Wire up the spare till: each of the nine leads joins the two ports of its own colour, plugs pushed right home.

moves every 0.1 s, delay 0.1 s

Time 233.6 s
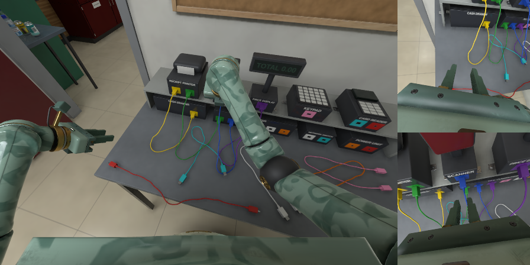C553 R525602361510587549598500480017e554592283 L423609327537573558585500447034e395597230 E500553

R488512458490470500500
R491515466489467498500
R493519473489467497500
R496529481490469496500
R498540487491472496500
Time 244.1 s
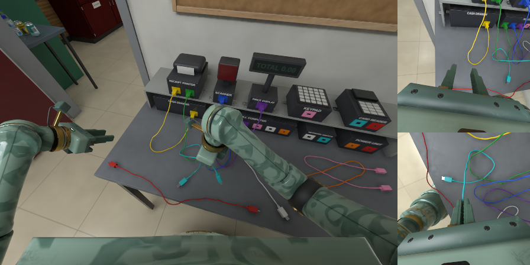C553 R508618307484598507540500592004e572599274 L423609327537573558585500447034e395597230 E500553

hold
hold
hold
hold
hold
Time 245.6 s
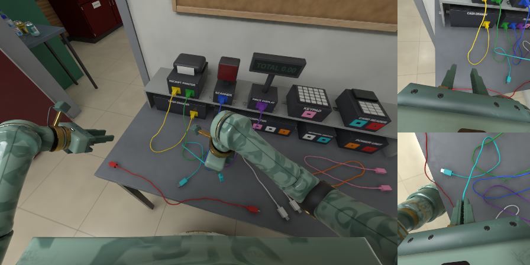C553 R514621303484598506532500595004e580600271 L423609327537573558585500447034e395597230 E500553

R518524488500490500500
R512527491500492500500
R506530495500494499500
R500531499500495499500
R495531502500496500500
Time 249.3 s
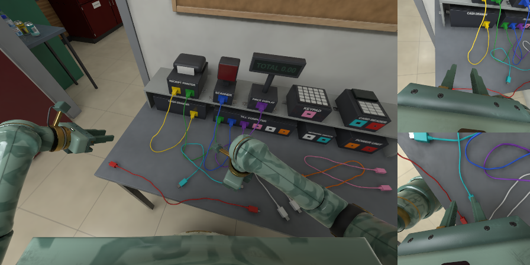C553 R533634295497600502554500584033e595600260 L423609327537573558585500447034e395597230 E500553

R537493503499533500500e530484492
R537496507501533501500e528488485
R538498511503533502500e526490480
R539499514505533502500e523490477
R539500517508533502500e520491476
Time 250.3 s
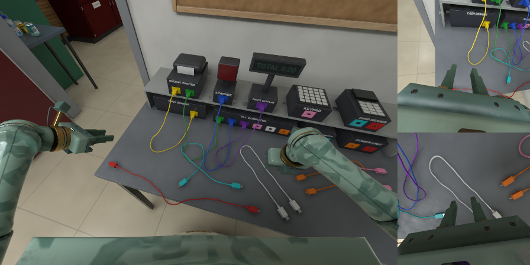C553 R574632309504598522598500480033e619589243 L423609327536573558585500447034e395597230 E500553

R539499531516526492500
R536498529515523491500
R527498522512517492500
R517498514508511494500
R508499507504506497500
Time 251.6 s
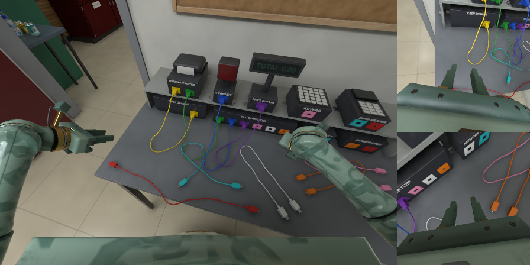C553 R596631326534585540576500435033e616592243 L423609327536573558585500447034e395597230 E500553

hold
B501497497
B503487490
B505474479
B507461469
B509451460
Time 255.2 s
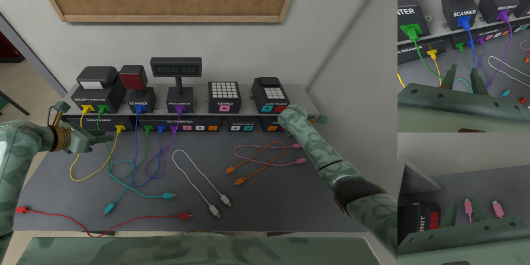C553 R622643346563577509514500401033e598593270 L423609327536573558585500447034e395597230 E500553

R499507498
R498512497500501501500
R498516496500502501500
R499517497
R499516498
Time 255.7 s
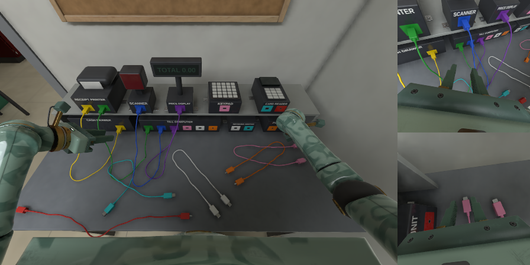C553 R622648345562578508512500401033e597594270 L423609327536573558585500447034e395597230 E500553

R499512499
R500507499
R500503500
hold
hold
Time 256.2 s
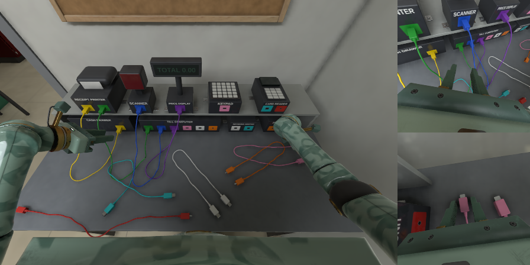C553 R622654344562578508512500401033e596594270 L423609327536573558585500447034e395597230 E500553

R500499500500500500467
hold
hold
R500500499
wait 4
R500493499
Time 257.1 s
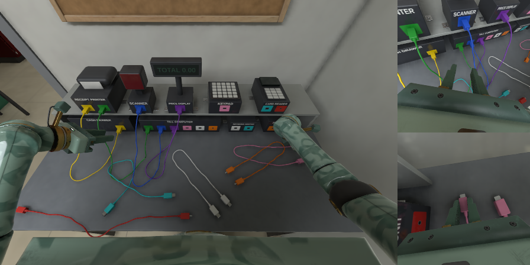C553 R622654344562578508512500401018e596594270 L423609327536573558585500447034e395597230 E500553

R498485498e506499497
R493473495500497500500
R487466490500493500500
R478466481500488500500
R469471474500484499500
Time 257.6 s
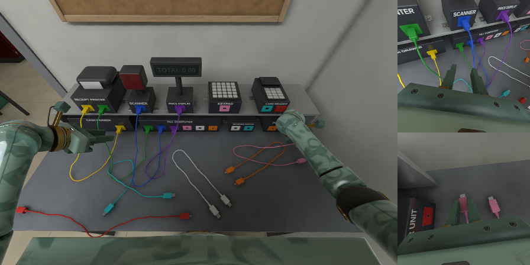C553 R618643342561578511518501402018e599595265 L423609327537573558585500447034e395597230 E500553

R462476471499480499500e509509466
R457480472499479500500e509506470
R453482477499477500500
R449484482500476500500
R445486490500475500500e498502494
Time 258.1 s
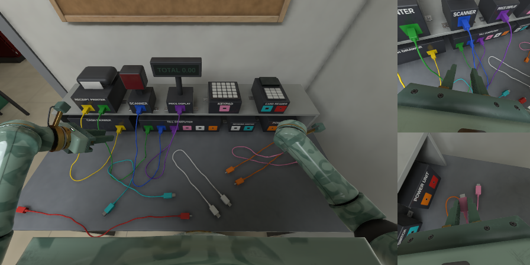C553 R598631329554578533552500414018e604600249 L423609327537573558585500447034e395597230 E500553

R442489498500475500500e495501505
R441491504500475500500e491502513
R439494506500476500500e487503516
R438496506500478500500e482503518
R438497505500479500500e479503519
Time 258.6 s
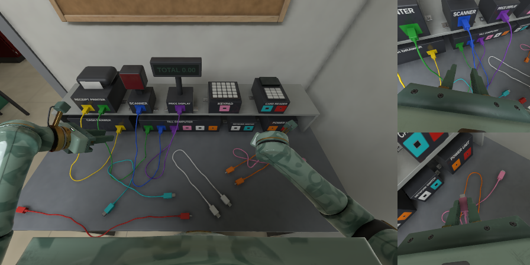C553 R568625327535578553584500445018e600601251 L423609327536573558585500447034e395597230 E500553

R439499505500481500500e477503519
R440502504500483501500e475503519
R440504503500485501500e473502518
R441506502500487500500e470502517
R441509501500488500500e468501516
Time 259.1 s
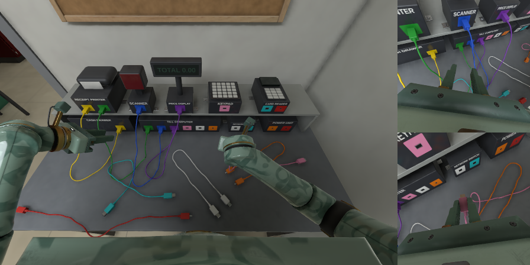C553 R535626330516578561597500475018e586603261 L423609327536573558585500447034e395597230 E500553

R442512500500489501500e468500514
R443515499501491501500e467499513
R445517498500492500500e466498511
R449520500500493500500e467495512
R454522506500494501500
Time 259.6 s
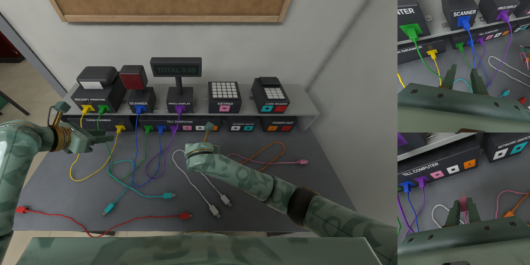C553 R505633330505577563600499493018e568603269 L423609327536573558585500447034e395597230 E500553

R465522516500496501500
R476520525500497501500
R487518532
R495514533500499501500
R499510526
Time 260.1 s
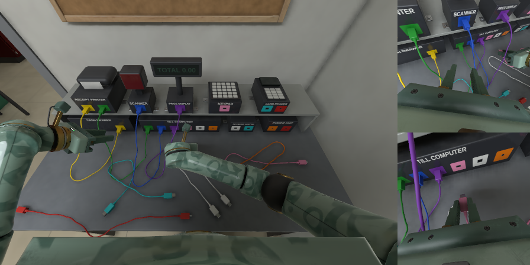C553 R488644339501577563600499500018e554597277 L423609327536573558585500447034e395597230 E500553

R501506517e496490511
R501503508e499494507
hold
hold
hold
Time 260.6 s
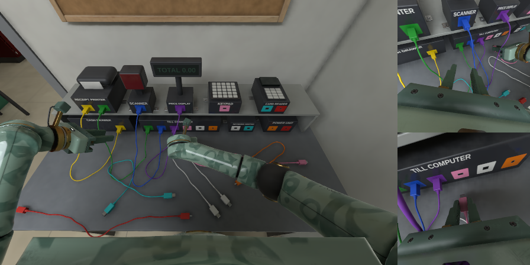C553 R488647347500577563600500500018e552593281 L423609327536573558585500447034e395597230 E500553

hold
R501499504
R502499509
R502499516
R502500521
R502500522500501500500
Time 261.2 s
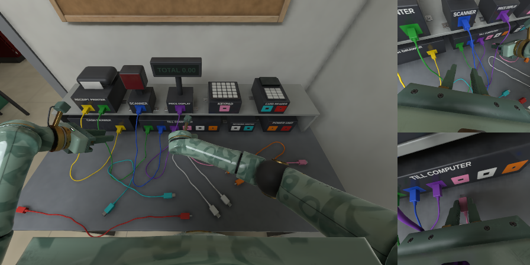C553 R489647352500577563600500500018e551592283 L423609327536573558585500447034e395597230 E500553

R502499520
R501499517
R501499513
R500499511
R501500510
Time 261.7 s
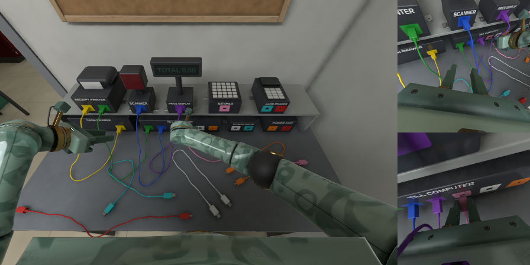C553 R489647362500578563600500499018e546586286 L423609327536573558585500447034e395597230 E500553

R501500512502500500500
R501500514
R501500515
R501501513
hold
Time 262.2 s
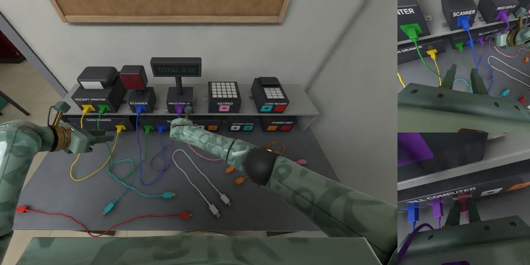C553 R489647365501578563600500499018e543584288 L423609327536573558585500447034e395597231 E500553

hold
hold
R501500510
R501500507
R501499504501500501500
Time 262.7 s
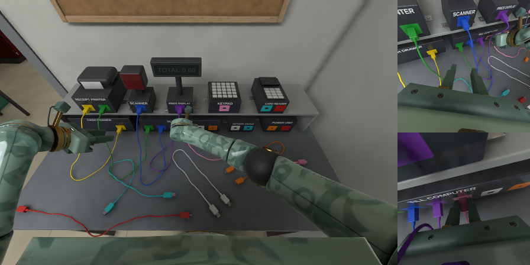C553 R489647364501578563600500499018e543584288 L423609327536573558585500447034e395597231 E500553

R501499500
R500499499501500500500
R500499498501500500513
R500498497500500500500
R500497494500500500511
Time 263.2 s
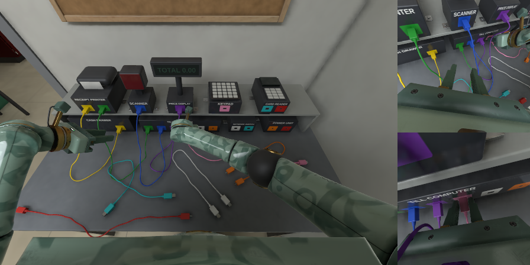C553 R489647363500578563600500499031e545585287 L423609327537573558585500447034e395597230 E500553

R500497487e509505498
R500495479e514509495
R501490471e517514491
R501484465e518517488
R501476462
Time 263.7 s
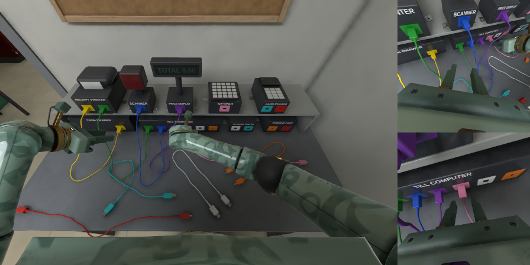C553 R489644353500578563600501499034e551590284 L423610327537573558585500447034e396597230 E500553

R501469463
R501461468500499500500
R502455473500498499500e503508490
R505452479499494499500e505504495
R508453483499489499500e509502499
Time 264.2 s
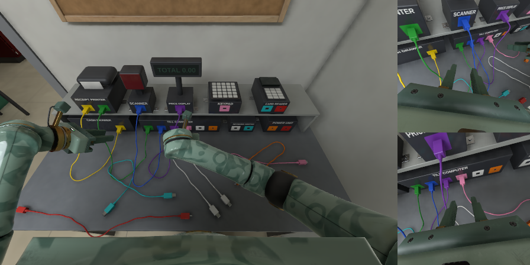C553 R490624336498578563600501503034e557597277 L423609327537573558585500447034e395597230 E500553

R514460487499482499500e523499504
R519468489499475499500e538494508
R522479490498469499500
R524488489498467499500
R525493488498466499500
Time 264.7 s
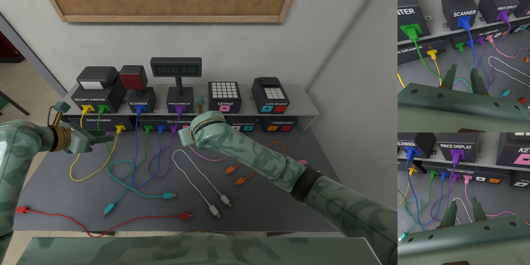C553 R498607329473579555590500544034e572595279 L423609327537573558585500447034e395597230 E500553

R526496487498466498500
R526498486498465498500
R527500485498465499500
R528504485499466499500
R529508485499466498500e530487488
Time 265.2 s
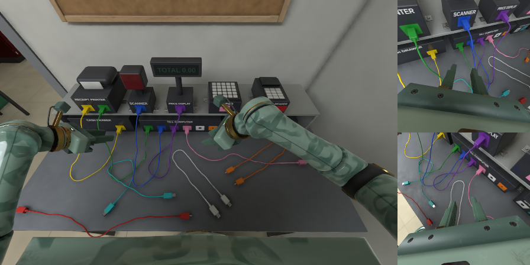C553 R512606321449581527547500588034e600586277 L423609327537573558585500447034e395597230 E500553

R529516485499465498500e522492488
R528525485499465498500
R528534486500467498500
R528541488500469498500
R526544492500471498500
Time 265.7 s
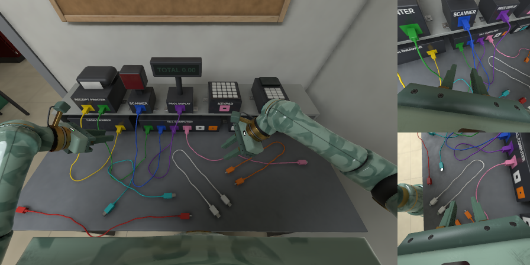C553 R527619313445583493487500599034e611582271 L423609327536573558585500447034e395597230 E500553

R524545498501474498500
R519542503501479498500
R514537506501485498500
R507525507501492499500
R503515504
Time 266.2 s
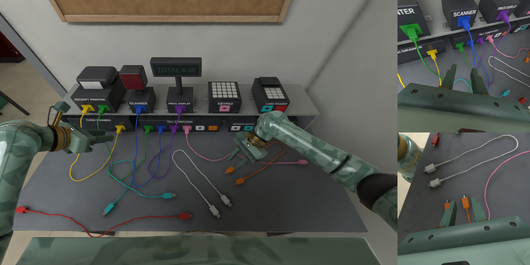C553 R538641314453584474451500587034e607586271 L423609327536573558585500447034e395597230 E500553

R501507502
hold
hold
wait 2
R499502499500500499500
R498506498
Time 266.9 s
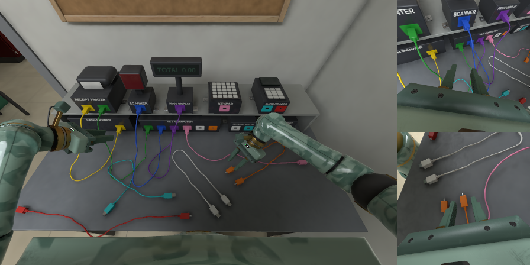C553 R538643315454585474450500587034e605587271 L423609327536573558585500447034e395597230 E500553

R497511496501500498500
R497515496502501498500
R498516496
R499515497501501499500
R500511499e494506496
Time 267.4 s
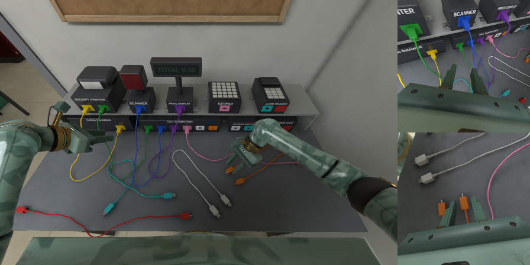C553 R537650313456586475451500587034e603590270 L423609327536573558585500447034e395597230 E500553

R500507500e495505498
hold
hold
R500500500500500500466
hold
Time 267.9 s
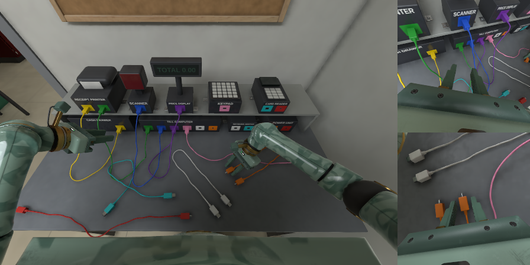C553 R536653313456587476451500587034e601592269 L423609327536573558585500447034e395597230 E500553

hold
hold
hold
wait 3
R501493500
R501484500500501500500
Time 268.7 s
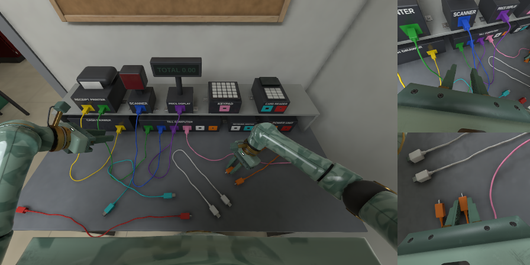C553 R536653313456587476451500587018e601592269 L423609327536573558585500447034e395597230 E500553

R504473500500504500500
R508464499500509500500
R516460500500518500500
R522461501499525501500
R527468503499530501500
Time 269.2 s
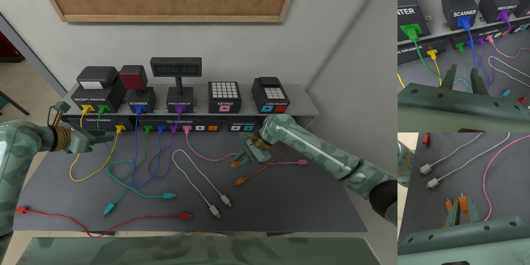C553 R541636313453587485469499595018e611585267 L423609327537573558585500447034e395597230 E500553

R530475506500533501500
R531483510500534501500
R532488512500534501500
R532493514500534500500e517487477
R533496515500535500500
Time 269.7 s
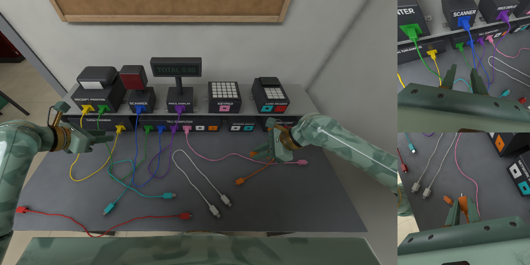C553 R557626318452587515529500596018e627575254 L423609327537573558585500447034e395597230 E500553

R533499515500535500500
R534500515500534500500
R535502515500534500500
R535504515501535500500
R535506515501535500500
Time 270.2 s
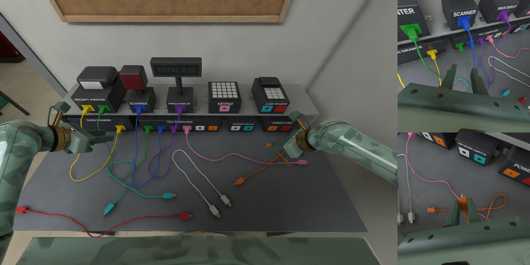C553 R575626326470587540580500559018e632570246 L423609327537573558585500447034e395597230 E500553

R535507516500534500500
R532512518500531500500
R527518521500527500500
R519525523500519499500
R511529525500512499500
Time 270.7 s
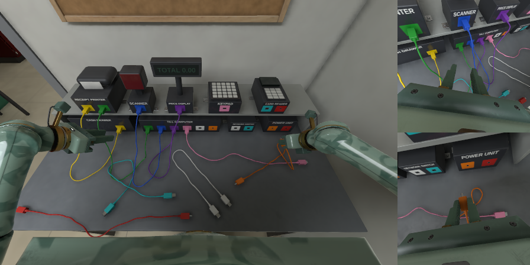C553 R592633336495587550600501508018e630575245 L423609327536573558585500447034e395597230 E500553

R505529524500506500500
R501526522
R499520516
R499514510
hold
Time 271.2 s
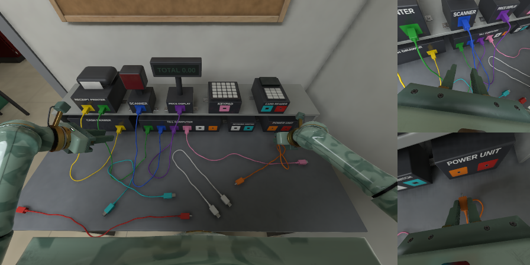C553 R594646347500587550600500500018e620585253 L423609327536573558585500447034e395597230 E500553

R499501501
hold
hold
R500500503
R501500508
R502499514500501500500
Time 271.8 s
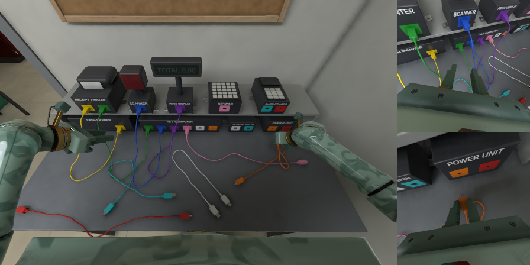C553 R594647348500587550600500500018e618586254 L423609327536573558585500447034e395597230 E500553

R501498519
R501499520
R501499518
R501499515
R500499512501500500500
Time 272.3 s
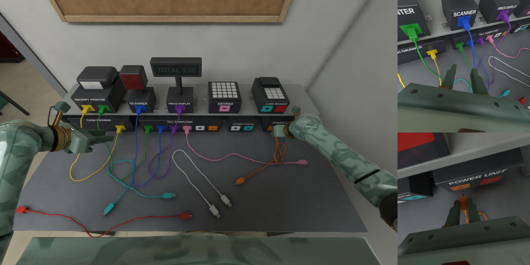C553 R595647357500587550600500499018e614586261 L423609327536573558585500447034e395597230 E500553

R500500510
R500500510
R500500513502501500500
R501500516503501500500
R501501517
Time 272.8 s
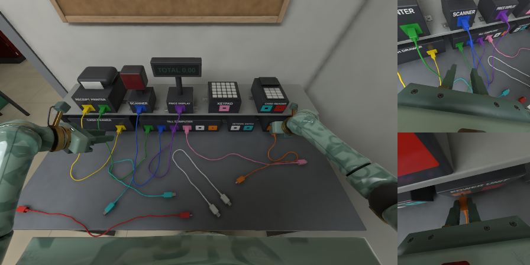C553 R595647362500587549600500499018e611587267 L423609327536573558585500447034e396597231 E500553

R501501511
hold
hold
hold
R501501508
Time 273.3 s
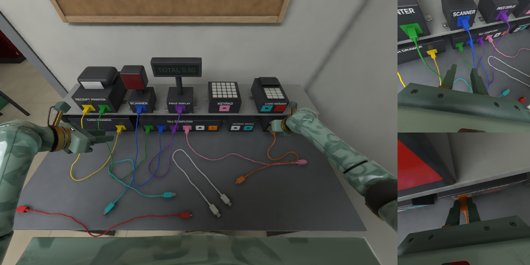C553 R595647364500587549600500499018e610587268 L423609327537573558585500447034e396597231 E500553

R501501506
R500500503502500500500
R500499501
R500499500
R500499500501500500516
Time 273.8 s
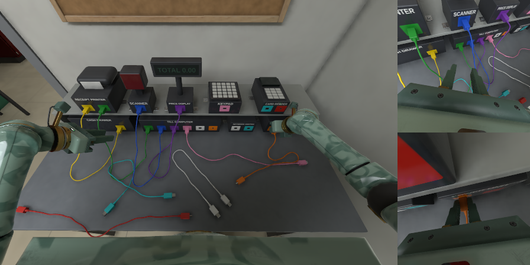C553 R595647362501587550600500499018e611587266 L423609327536573558585500447034e395597230 E500553

R500496498
R500491494
R500483486
R500477478
R498474467498497500500
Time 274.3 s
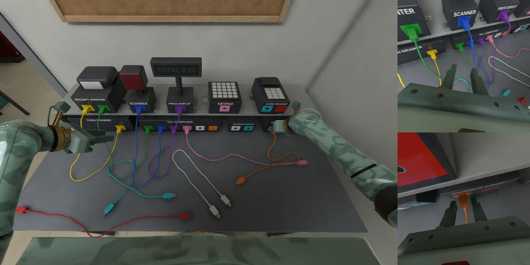C553 R595643360501586551600500499034e614586263 L423609327536573558585500447034e395597230 E500553

R495474458496493500500
R489475452492487500500
R484476450488481499500
R479477451486475497500
R477479454486471496500
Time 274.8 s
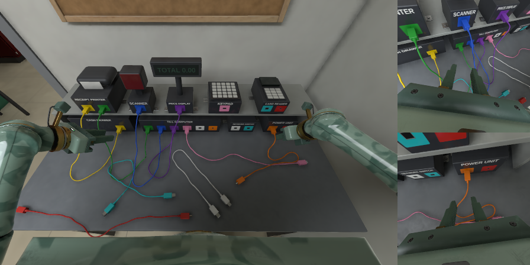C553 R591629338493591541599500517034e627575251 L423609327537573558585500447034e395597230 E500553

R475482461487467495500
R474485469490466495500
R473489478493465496500
R472494484495464497500
R472499488497464498500
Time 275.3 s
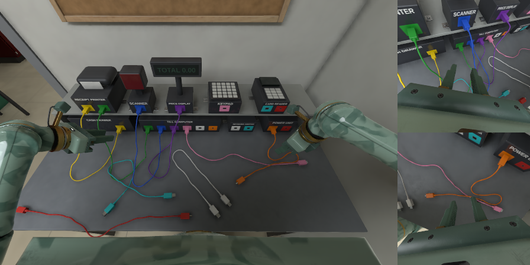C553 R578620319485597517573499568034e631568254 L423609327536573558585500447034e395597230 E500553

R472502490499464500500e488514511
R473506491501464502500
R473510491501465504500
R472514489500466508500
R472519487500466510500
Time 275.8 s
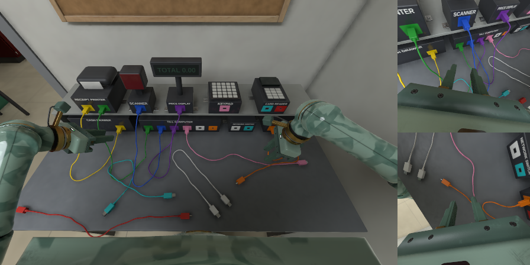C553 R563622314477597504516500599034e624575259 L423609327536573558585500447034e395597230 E500553

R474524484499467513500
R475528481497469515500e483524496
R479530481496474513500e481524496
R484530484496480510500
R491524491497488507500
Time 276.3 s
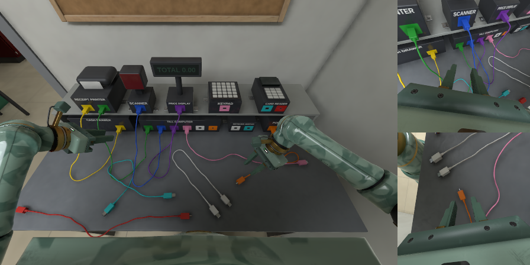C553 R550636306459589481459500591034e616586259 L423609327536573558585500447034e395597230 E500553

R496516496498495503500
R499507498
R500502499
hold
hold
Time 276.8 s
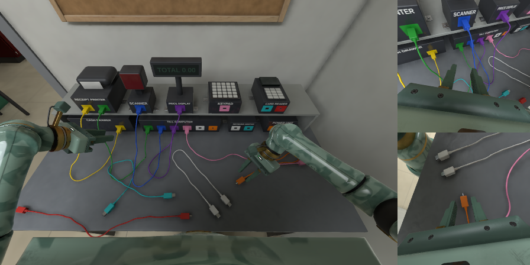C553 R547643303456586474449500586034e612590258 L423609327536573558585500447034e395597230 E500553

R499503499
R498506498501499500500
R497512497
R497516497501500499500
R497517497
R498515498
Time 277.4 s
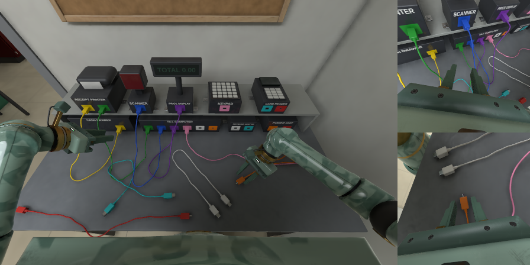C553 R546648302457586474449500586034e610592257 L423609327536573558585500447034e395597230 E500553

R499512499
R500507500
hold
hold
R500500500500500500466
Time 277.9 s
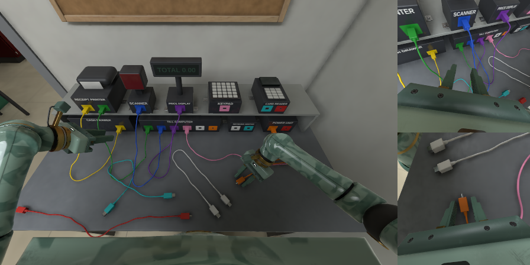C553 R545653302457587475449500586034e608594256 L423609327536573558585500447034e395597230 E500553

hold
hold
hold
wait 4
R500493499
R499485500500501500500
